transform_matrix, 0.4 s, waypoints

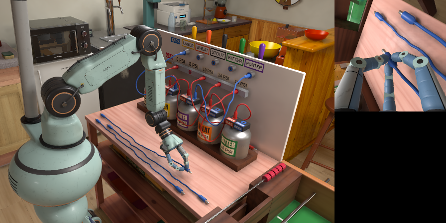R 383 -253 52, 7 -74 -67, -3 67 -74, 10, tips 0 -12 144, 13 4 145, -13 4 145. Base. Camera -305 -945 844, 57 67 -47, 78 -63 3
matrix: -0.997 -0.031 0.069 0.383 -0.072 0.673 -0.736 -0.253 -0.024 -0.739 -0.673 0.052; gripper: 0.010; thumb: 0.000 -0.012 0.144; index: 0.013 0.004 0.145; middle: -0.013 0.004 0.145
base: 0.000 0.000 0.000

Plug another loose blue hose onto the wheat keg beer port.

matrix: -0.979 0.194 0.069 0.397 0.146 0.889 -0.434 -0.241 -0.146 -0.415 -0.898 0.191; gripper: 0.000; thumb: 0.000 -0.004 0.140; index: -0.004 -0.002 0.135; middle: 0.004 -0.002 0.135
